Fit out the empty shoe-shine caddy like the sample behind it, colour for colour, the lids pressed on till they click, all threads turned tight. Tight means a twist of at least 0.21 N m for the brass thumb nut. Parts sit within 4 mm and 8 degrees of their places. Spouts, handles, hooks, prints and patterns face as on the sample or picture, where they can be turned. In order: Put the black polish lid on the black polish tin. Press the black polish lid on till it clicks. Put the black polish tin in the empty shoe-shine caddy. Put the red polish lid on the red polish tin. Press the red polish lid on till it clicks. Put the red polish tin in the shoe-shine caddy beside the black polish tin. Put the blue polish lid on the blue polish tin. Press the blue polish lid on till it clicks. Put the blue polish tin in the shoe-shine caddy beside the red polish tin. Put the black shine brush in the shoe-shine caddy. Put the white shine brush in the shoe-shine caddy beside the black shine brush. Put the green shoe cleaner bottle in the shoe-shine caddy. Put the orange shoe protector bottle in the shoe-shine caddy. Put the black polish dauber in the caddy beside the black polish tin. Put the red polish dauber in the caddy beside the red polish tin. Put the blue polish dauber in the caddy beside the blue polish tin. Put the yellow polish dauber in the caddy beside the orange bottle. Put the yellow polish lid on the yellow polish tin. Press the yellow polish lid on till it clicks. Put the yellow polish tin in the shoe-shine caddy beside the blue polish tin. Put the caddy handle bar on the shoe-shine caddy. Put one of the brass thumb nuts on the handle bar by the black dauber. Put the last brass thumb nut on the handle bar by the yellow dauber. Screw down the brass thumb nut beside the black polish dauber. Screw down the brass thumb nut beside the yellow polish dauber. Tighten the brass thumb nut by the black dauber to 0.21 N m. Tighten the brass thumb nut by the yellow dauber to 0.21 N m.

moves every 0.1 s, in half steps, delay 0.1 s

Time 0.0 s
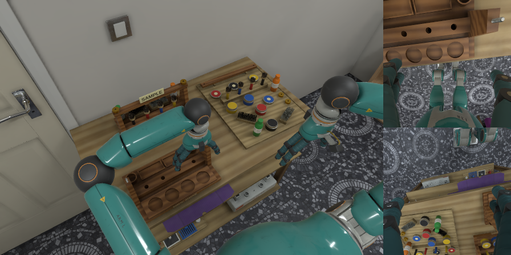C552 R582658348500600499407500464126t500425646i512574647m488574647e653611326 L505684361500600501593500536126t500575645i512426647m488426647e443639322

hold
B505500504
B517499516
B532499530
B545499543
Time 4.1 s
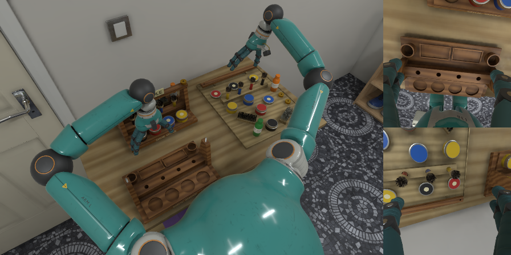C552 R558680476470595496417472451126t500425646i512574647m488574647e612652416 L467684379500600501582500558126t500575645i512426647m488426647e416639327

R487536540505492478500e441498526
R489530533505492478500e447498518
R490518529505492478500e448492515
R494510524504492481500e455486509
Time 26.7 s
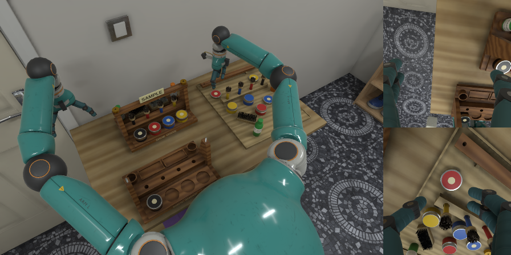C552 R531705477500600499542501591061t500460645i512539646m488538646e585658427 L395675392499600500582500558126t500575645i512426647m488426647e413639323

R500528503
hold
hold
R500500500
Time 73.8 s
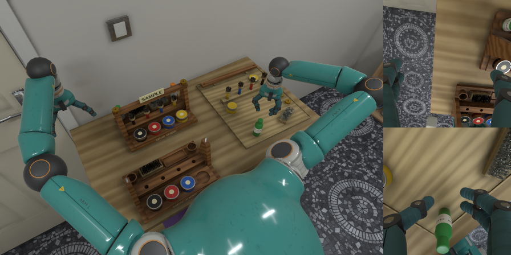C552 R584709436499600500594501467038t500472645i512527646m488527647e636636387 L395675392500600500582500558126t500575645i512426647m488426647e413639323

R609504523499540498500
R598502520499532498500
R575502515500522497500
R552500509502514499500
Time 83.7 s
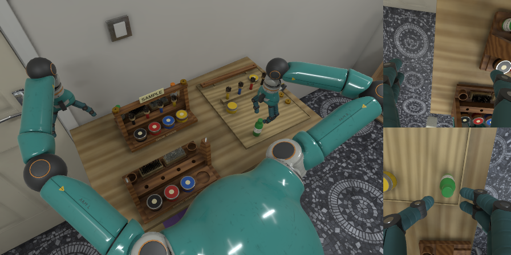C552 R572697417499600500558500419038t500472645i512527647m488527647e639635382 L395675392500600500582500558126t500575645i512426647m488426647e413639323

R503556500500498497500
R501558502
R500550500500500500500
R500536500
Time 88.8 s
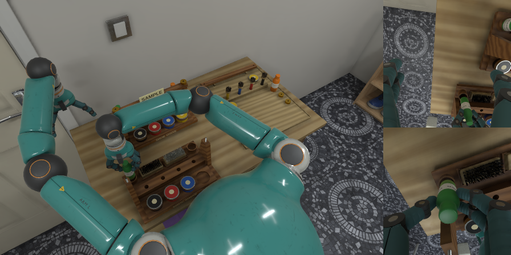C552 R444700359500600500596500527025t500478645i512521646m488521646e509652395 L395675392499600500582500558126t500575645i512426647m488426647e413639323

R501534502
R500530500
R500526500
R500514500
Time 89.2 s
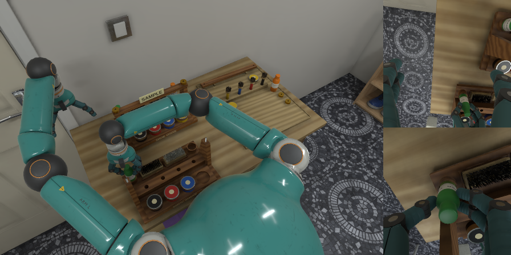C552 R444706359499600499596501527025t500478645i512521646m488521646e509656396 L395675392500600500582500558126t500575645i512426647m488426647e413639323

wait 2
Rt500508498i500494499m500494499
Rt500503499i500498499m500498499
R500498500t500499500i500501500m500501500
R500494500t500498500i500502500m500502500
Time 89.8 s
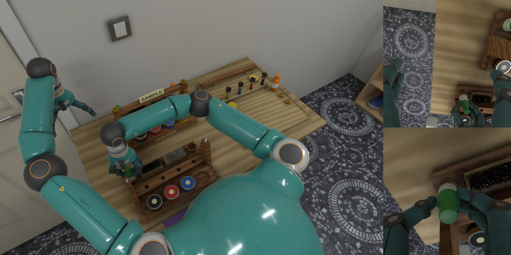C552 R444709359499600499596501527026t500478645i512521646m488521646e509657397 L395675392499600500582500558126t500575645i512426647m488426647e413639323

R501478502t500497500i500503500m500503500
R505456503t500496500i500504500m500504500
R516432513t500495500i500505500m500505500
R532420525t500496500m500504500
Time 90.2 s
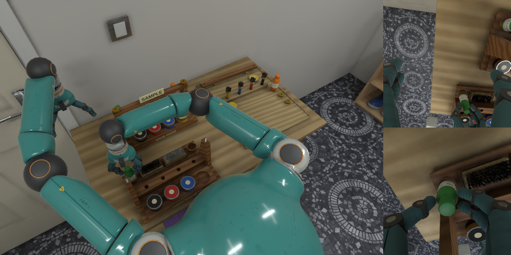C552 R445704360499600499596501527033t500474645i512524647m488524646e509654397 L395675392500600500582500558126t500575645i512426647m488426647e413639323

R556428547i500503500m500503500
R577450563e574456563 Le500500500
R589476574e592466572
R594494577
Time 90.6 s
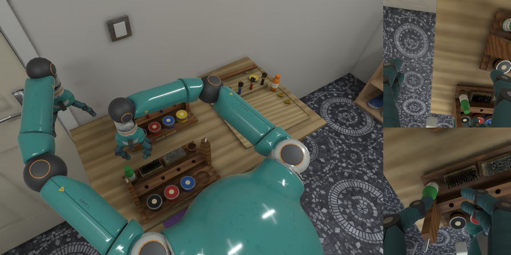C552 R456690369499600499596501527041t500470646i512528647m488528646e520645406 L395675392500600500582500558126t500575645i512426647m488426647e413639323

R596504579
R593504579
R594506577
R596506579
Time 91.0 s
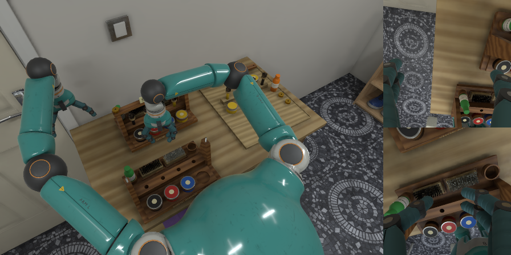C552 R476689385499600499596501527041t500470646i512529647m488529646e542645419 L395675392500600500582500558126t500575645i512426647m488426647e413639323

R596506579
R596506579
R594506577e616502510
R596504579
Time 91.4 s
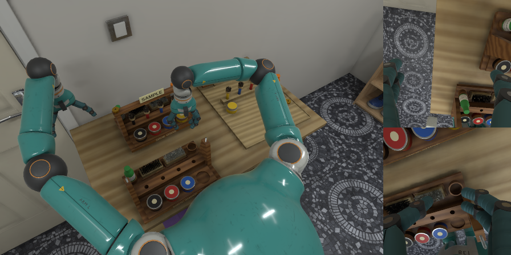C552 R497691402499600499596501527041t500470646i512529647m488529646e567648426 L395675392500600500582500558126t500575645i512426647m488426647e413639323

R596504579
R594506577
R594506577
R596506579
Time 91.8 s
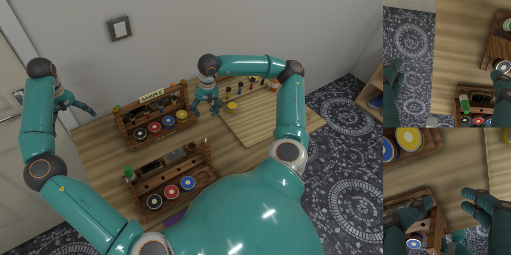C552 R518692418499600499596501527041t500470646i512529647m488529646e591649424 L395675392500600500582500558126t500575645i512426647m488426647e413639323

R597506578
R594504577500498497500
R596504579
R597506578
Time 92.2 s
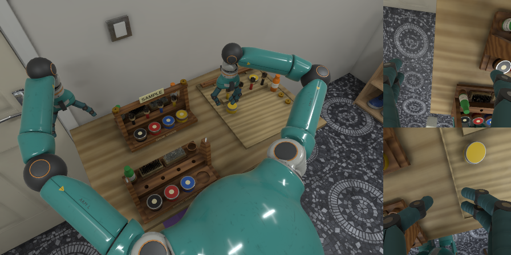C552 R536693433499600499596501527041t500470646i512529647m488529646e610648417 L395675392500600500582500558126t500575645i512426647m488426647e413639323

R597506578
R596506576
R594506577
R594506577
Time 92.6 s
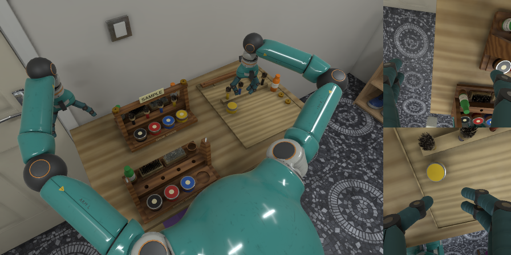C552 R559694451499600499596501527041t500470646i512529647m488529646e620646409 L395675392500600500582500558126t500575645i512426647m488426647e413639323

R596506576
R596506576
R596506576
R593506576
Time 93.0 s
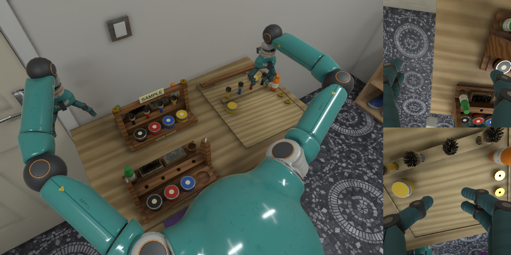C552 R580695468499600499596501527041t500470646i512529647m488529646e623646407 L395675392500600500582500558126t500575645i512426647m488426647e413639323

R588506573e476508521
R577506563
R558502547
R538502533
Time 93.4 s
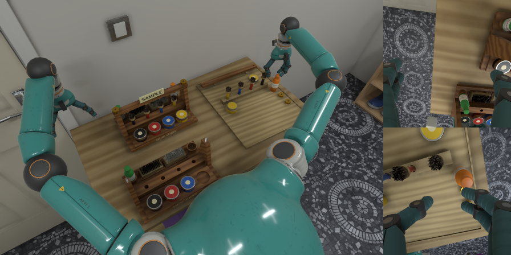C552 R599697483499600500596501527041t500470646i512529647m488529646e618649412 L395675392499600500582500558126t500575645i512426647m488426647e413639323

R518500519
hold
hold
hold
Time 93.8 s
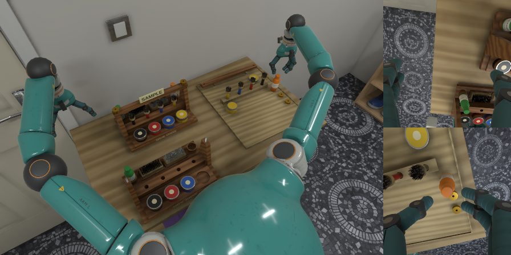C552 R605697488499600500596501528041t500470646i512529647m488529646e615650414 L395675392499600500582500558126t500575645i512426647m488426647e413639323

R500518503
R500538506
R500552506
R500556503
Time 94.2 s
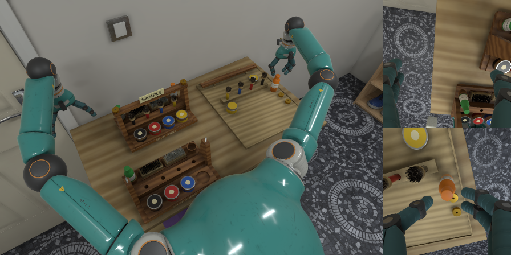C552 R605699488500600500596500528041t500470646i512529647m488529646e615651414 L395675392499600500582500558126t500575645i512426647m488426647e413639323

R500548500
R500534500
R502516499
R500506500500500500500
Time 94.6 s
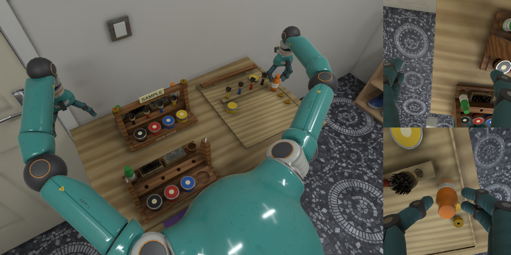C552 R605711488500600500596500527041t500470646i512529647m488529646e616654414 L395675392500600500582500558126t500575645i512426647m488426647e413639323

R500500500
hold
Rt500504500i500496500m500496500
R497502500t500505500i500495500m500495500
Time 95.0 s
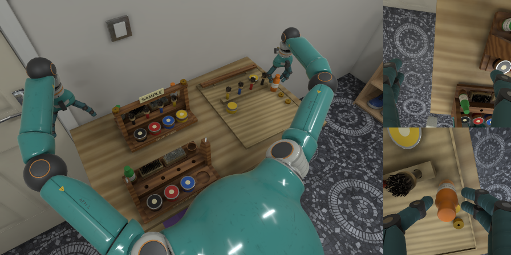C552 R605711488500600500596500527041t500470646i512529647m488529646e616654414 L395675392499600500582500558126t500575645i512426647m488426647e413639323

R496504498t500505500i500495500
R496504498t500505500i500495500m500495500
Rt500505500i500495500m500495500
Rt500505500i500495500m500495500
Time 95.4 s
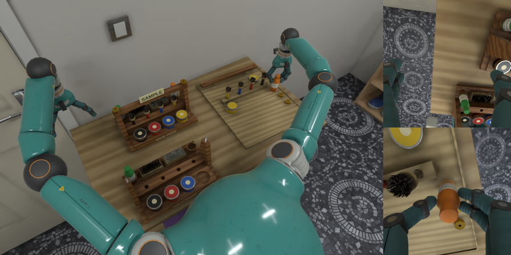C552 R604712488500600500596500527029t500476646i512523647m488523647e616654414 L395675392499600500582500558126t500575645i512426647m488426647e413639323

Rt500501500i500499500m500499500
Rt500505498i500497499m500497499
Rt500509497i500494498m500494498
R500498500t500512496i500492497m500492497
R499494498t500511496
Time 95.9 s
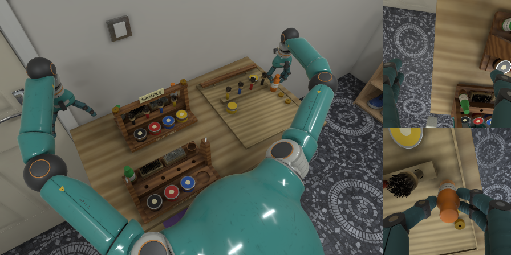C552 R604712488500600500596500527026t500478645i512521647m488522647e616654414 L395675392499600500582500558126t500575645i512426647m488426647e413639323

R492484491500498500500t500511496i500491497m500491497
R479474478500494500500m500491498
R456470461500488500500
R437472444500480500500
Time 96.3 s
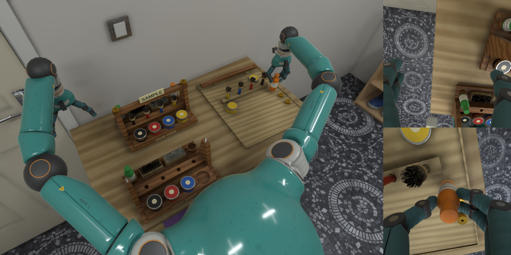C552 R601708485500600500595500531025t500479645i512521646m488522646e618652413 L395675392499600500582500558126t500575645i512426647m488426647e413639323

R424476428500474500500
R416478422500468500500
R413480419498462501500
R412480420498460501500
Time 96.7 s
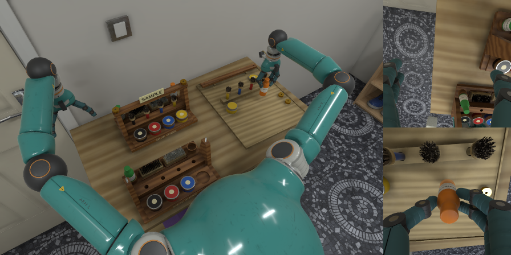C552 R584703469501600501587499550025t500479645i512521646m488522647e624647407 L395675392500600500582500558126t500575645i512426647m488426647e413639323

R413482422498458501500
R413482419498454501500
R413482419498454501500
R413482419498452501500
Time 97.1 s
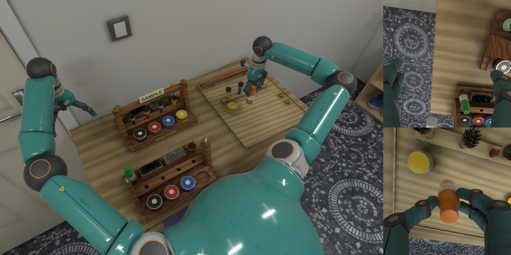C552 R565699452500600501566499575025t500479645i512521646m488522647e624646406 L395675392499600500582500558126t500575645i512426647m488426647e413639323

R412482420498452501500e471506525
R412482420497452500500e461504531
R412480420497452500500
R413482419500452500500
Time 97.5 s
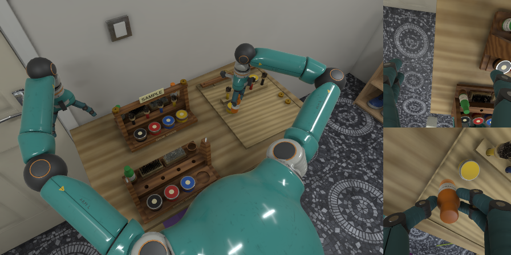C552 R546695435500600500535500594025t500479645i512521646m488522647e618647411 L395675392499600500582500558126t500575645i512426647m488426647e413639323

R413482419500454500500
R413482419498456501500
R413482419498458501500e406502535
R412484417498460501500e397498530
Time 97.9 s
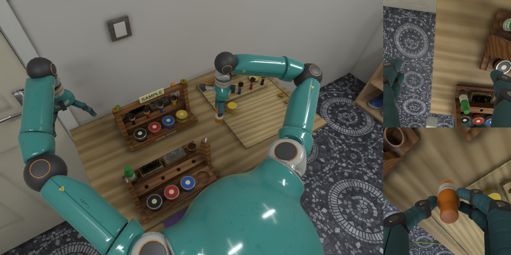C552 R528692417500600500502500600025t500479645i512521646m488522647e603649420 L395675392499600500582500558126t500575645i512426647m488426647e413639323

R412488417498466501500e392498524
R414496420500470500500
R425516430500474500500
R438538442500482500500
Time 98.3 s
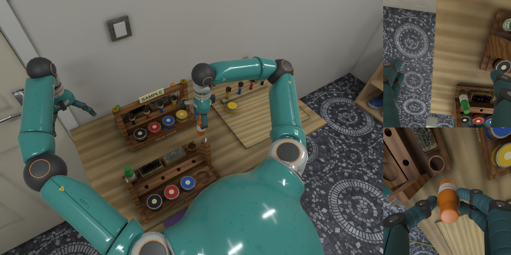C552 R511690402500600501479499598025t500479645i512521646m488522647e580649426 L395675392499600500582500558126t500575645i512426647m488426647e413639323

R463546466498490501500
R484540484
R497522497
R500508500500500500500
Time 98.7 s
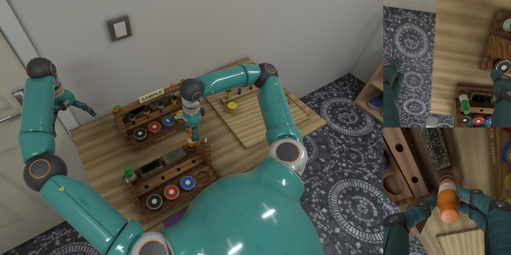C552 R502699394500600500470500595025t500479645i512521646m488522647e568654427 L395675392499600500582500558126t500575645i512426647m488426647e413639323

hold
hold
R500512500503496497500
R500524500505492496500
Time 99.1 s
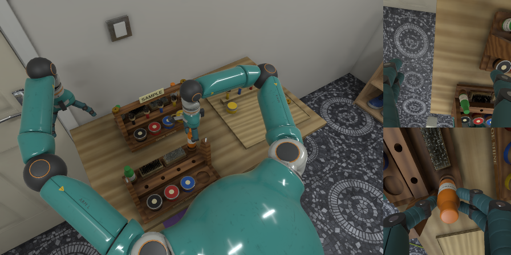C552 R502699394500600500470500595025t500479645i512521646m488522647e568654427 L395675392499600500582500558126t500575645i512426647m488426647e413639323

R499532498
R500532500502498499500
R500530500
R500526500
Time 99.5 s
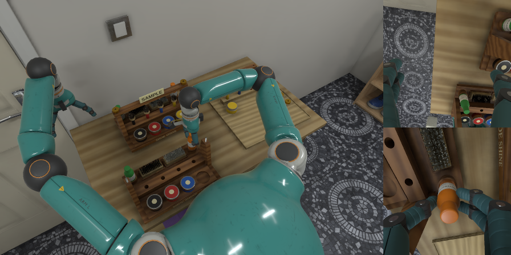C552 R502706394502600502467498594025t500479645i512521646m488522647e566657427 L395675392499600500582500558126t500575645i512426647m488426647e413639323

R500514500
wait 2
Rt500505498i500496499m500495498
Rt500501500i500499500m500499500
R500498500t500499500i500502500m500502500
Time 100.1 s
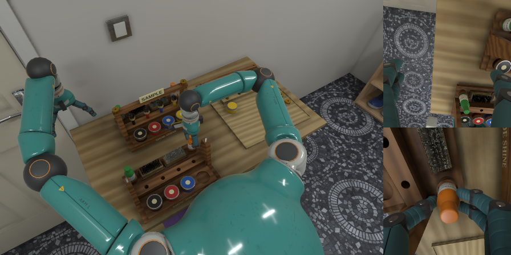C552 R502709394502600502467498594026t500478645i512521646m488522647e566659427 L395675392499600500582500558126t500575645i512426647m488426647e413639323

R500492500t500498500i500503500m500503500
R501476502t500497500i500504500m500504500
R504454505t500494500i500506500m500506500e506468498
R515430518500502500500t500494500
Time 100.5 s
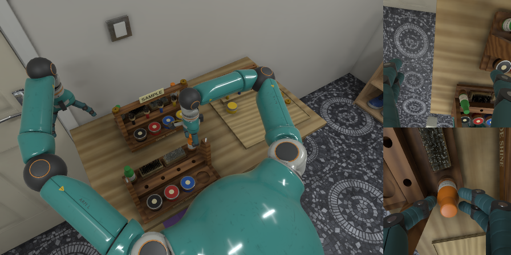C552 R502705394502600502467498594033t500475646i512525647m488525647e566658427 L395675392500600500582500558126t500575645i512426647m488426647e413639323

R533418535500504500500m500503500e545444494 Le500500500
R554430561500510500500e578444489
R573456583500514500500e600470489
R582486593499518498500e609494486
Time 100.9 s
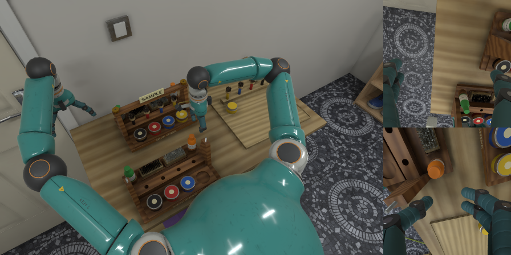C552 R509691402502600503470498595042t500470646i512529647m488529647e576647426 L395675392500600500582500558126t500575645i512426647m488426647e413639323

R584502596499520498500
R584510596502522499500
R585512598502522499500
R584510596500524500500
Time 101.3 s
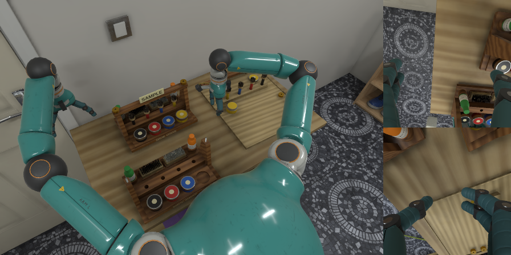C552 R529690424503600502486499599042t500470646i512529647m488529647e598647421 L395675392500600500582500558126t500575645i512426647m488426647e413639323

R584510596500526500500
R584510596500526500500
R586510595500526500500
R586510595500526500500
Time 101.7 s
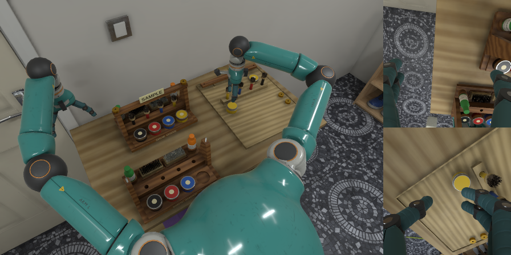C552 R547692445502600500506500600042t500470646i512529647m488529647e612647415 L395675392500600500582500558126t500575645i512426647m488426647e413639323

R583512595503524500500e520494486
R583512595503524500500
R582510593501524502500
R584510594500522500500
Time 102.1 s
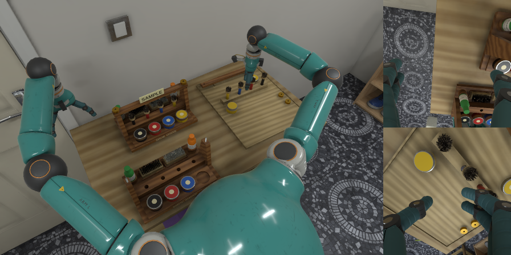C552 R566695465501600500524500597042t500470646i512529647m488529647e617647412 L395675392499600500582500558126t500575645i512426647m488426647e413639323

R583510595500520500500
R576510590500516500500
R568510581501514502500
R552508561503510500500
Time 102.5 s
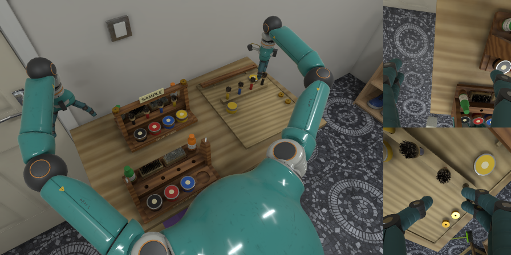C552 R584697485500600499537501593042t500470646i512529647m488529647e612650416 L395675392499600500582500558126t500575645i512426647m488426647e413639323

R534504540502504499500
R515502521
hold
R498500501
